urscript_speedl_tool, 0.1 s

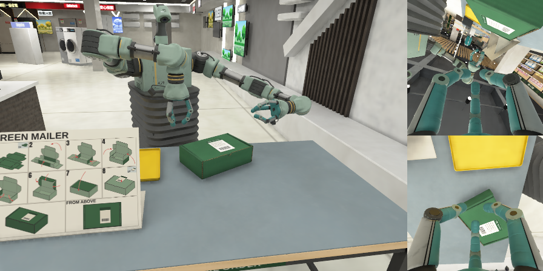R -98 336 941, 0 100 0, 43 0 90, 36, tips 0 -26 146, 22 13 147, -22 13 146. L 238 342 1096, -96 5 -28, 20 82 -53, 21, tips 0 19 146, 16 -9 146, -16 -9 146. Base. Camera 553, 1 39 92, 100 -2 0

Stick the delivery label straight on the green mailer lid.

halt
